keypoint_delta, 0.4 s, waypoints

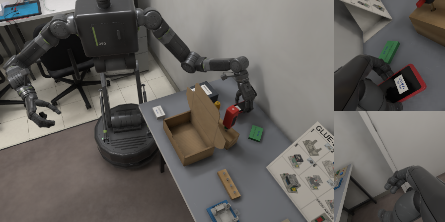R -461 812 655, 87 48 -14, -17 1 -99, 40, tips 15 19 124, 24 74 125, 6 74 125, -10 40 66, -21 39 60. L 392 976 864, 0 100 -1, -46 1 89, 53, tips 15 -12 124, 24 -79 125, 6 -79 125, -10 -41 57, -22 -41 51. Base. Camera 1033, 0 76 65, 100 -1 0

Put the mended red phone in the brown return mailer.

R500500500501500505499500496t500500500i500500500m500500500r500500500l500500500 L453452542509504430479478453t502476496i498510499m500510498r500500500l501501500
